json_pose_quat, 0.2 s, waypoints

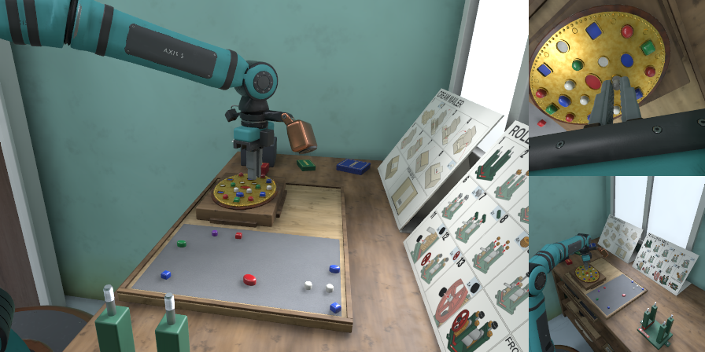R 403 524 81, 0 0 -100, 0 100 0, 10. Camera 858 -190 389, -48 80 -35, 86 52 1
{"arm": {"position": [0.403, 0.524, 0.081], "rotation": [0.000, 0.001, -1.000, 0.001], "gripper": 0.010}}

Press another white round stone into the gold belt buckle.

{"arm": {"position": [0.403, 0.524, 0.068], "rotation": [0.000, 0.001, -1.000, 0.000], "gripper": 0.000}}
